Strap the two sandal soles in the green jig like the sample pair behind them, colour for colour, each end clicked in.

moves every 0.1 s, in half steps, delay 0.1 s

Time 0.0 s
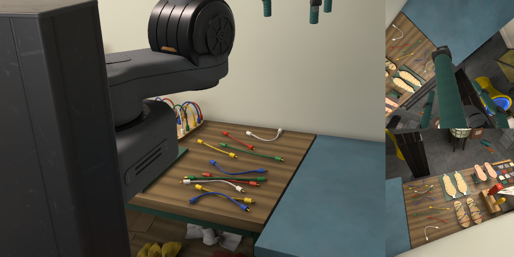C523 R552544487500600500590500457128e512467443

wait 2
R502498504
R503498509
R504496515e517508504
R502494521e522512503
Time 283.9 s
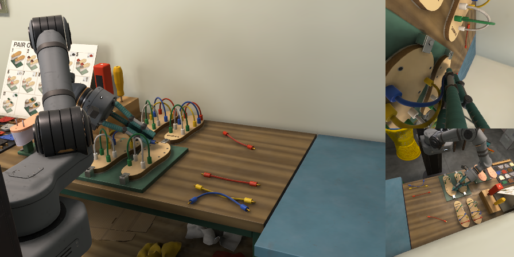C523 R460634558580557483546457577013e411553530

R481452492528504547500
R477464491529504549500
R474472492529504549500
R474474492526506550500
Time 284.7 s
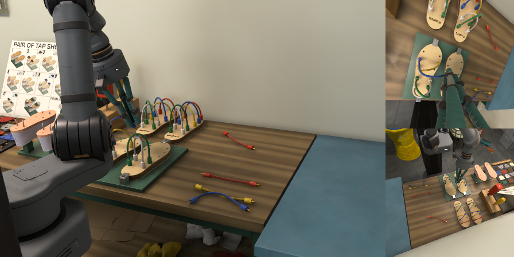C523 R450620554523596514578474557013e436526492

R482524495523504555500
R485536494523504555500
R489544495521506554500
R492548497519506550500e571532489
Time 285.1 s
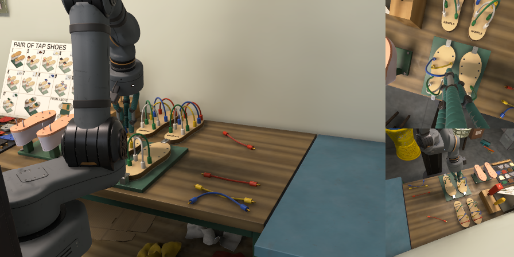C523 R446626553486594530586497551013e449525480

R496546499515504537500e561538496
R498538499510502524500
R497524500506500512500
hold
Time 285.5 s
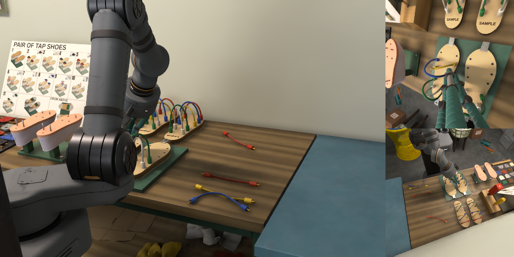C523 R445634552466586539587512549013e460531479

hold
hold
hold
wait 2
R501506498495500504500
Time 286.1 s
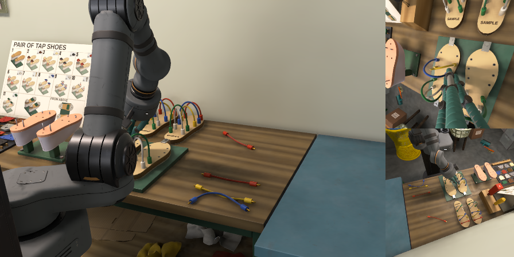C523 R445635552465585540586512549013e461532480

R502510497488500506500
R501512498
R500512500
R500512500
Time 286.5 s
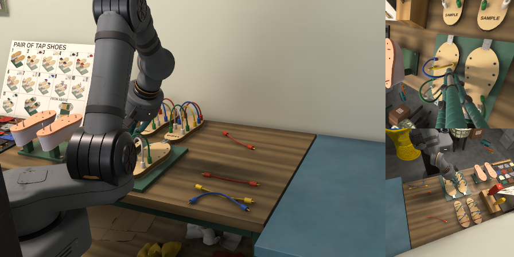C523 R445637552463586535586518548013e462534483

R500514500
R500520500
R499526502
R497532500
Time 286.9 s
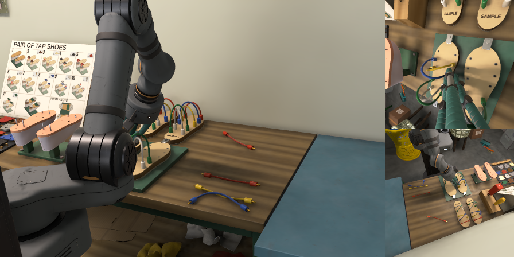C523 R445639552462585536586518548013e463535483

R497536501
R497532501
R499530502495500497500
hold
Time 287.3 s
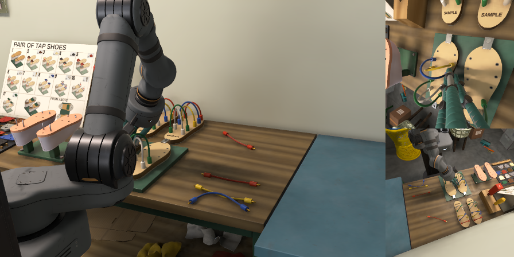C523 R445640552461584537586518548013e464536484

hold
R499518502
R500508500
R500502500
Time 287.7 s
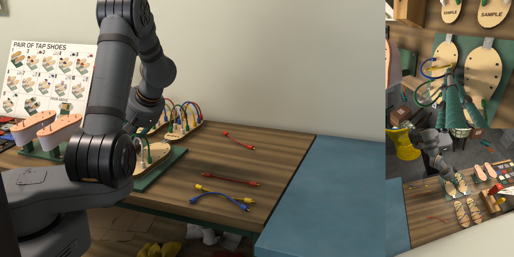C523 R445640552461585537586518548013e464536484

R501500498
R501498498
hold
hold
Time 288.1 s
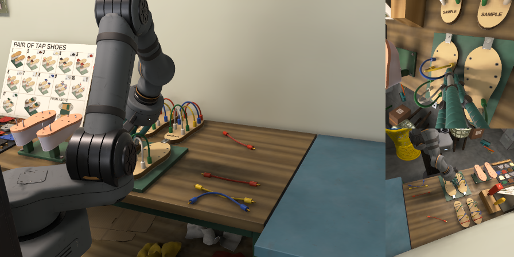C523 R445640552463586535586518548013e463535484

R501498498500500500510
R501498498500500500507
hold
hold
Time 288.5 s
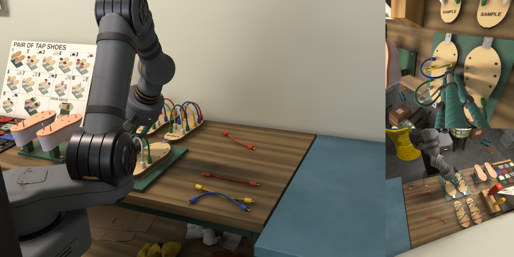C523 R445640552463586535586518548020e463535484

R504490498499502502500
R507470493499504504500
R521446480498512513509
R540430464494520523500
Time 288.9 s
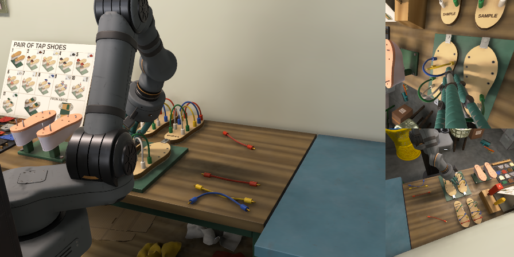C523 R446635551461585536587520546020e463534482

R558430452492528529514
R566440444490530535500
R571462437489530536500
R577490434488530535500
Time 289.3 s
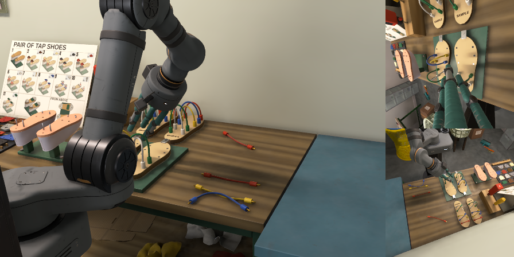C523 R459621540451577540587542525035e469530469

R580514434486528534500
R579528436486524534500
R577536434487522532500
R577536434487522532500
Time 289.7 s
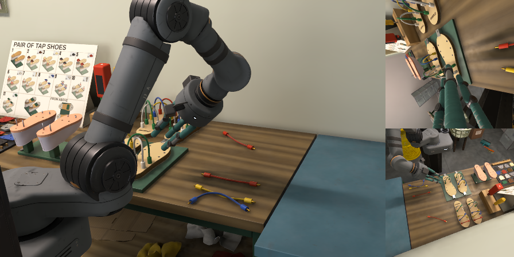C523 R476624526441568544576564503035e483535463

R576536436486522531500
R575540435483520532500
R573546437484518530500
R572548438485518529500
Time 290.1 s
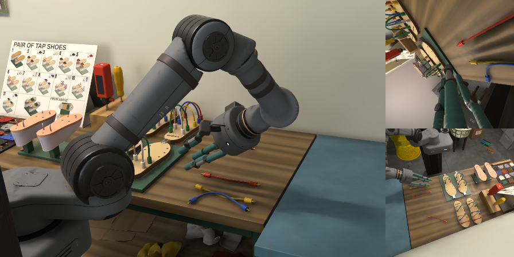C523 R492633511433557547557580485035e502547458

R561544447487516525500
R546536462489510519500
R528524478492506511500
R510510492
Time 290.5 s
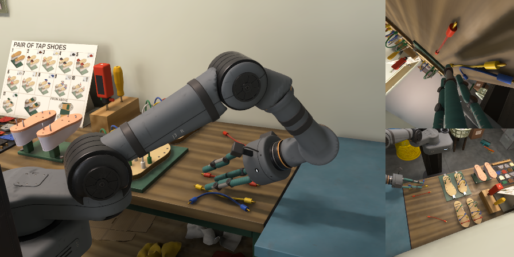C523 R504641501428549549540587473035e515563451

hold
hold
hold
hold
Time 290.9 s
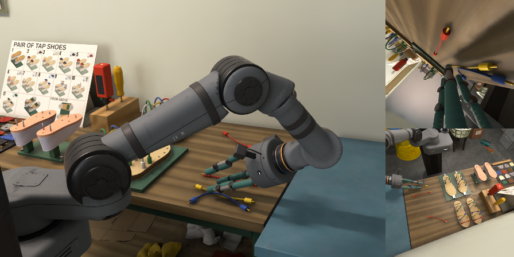C523 R504642500428549549540587472035e517565451

R484506513502500501496
R467514526502500501490
R461518531
R467518526501500498494
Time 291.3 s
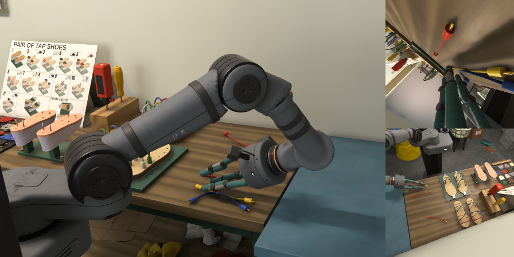C523 R500644504428548550539588472025e516565453

R481516513
R493514503
R500508500
R500506500500500500478
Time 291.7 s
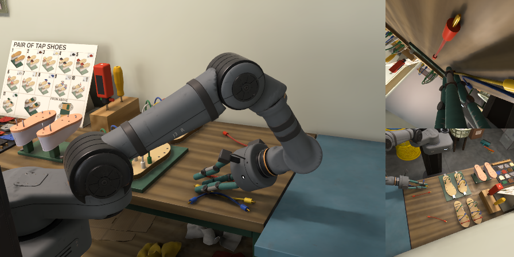C523 R496646506428548550539588473022e515565456

hold
R503504502
hold
R502502501
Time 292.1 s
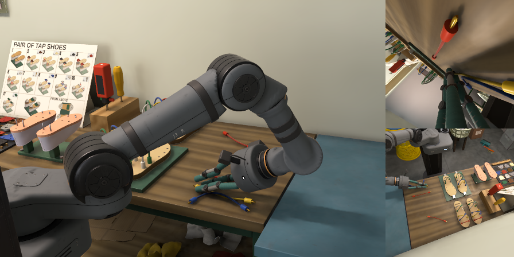C523 R496647506428548550539588473015e515565456

hold
hold
hold
hold
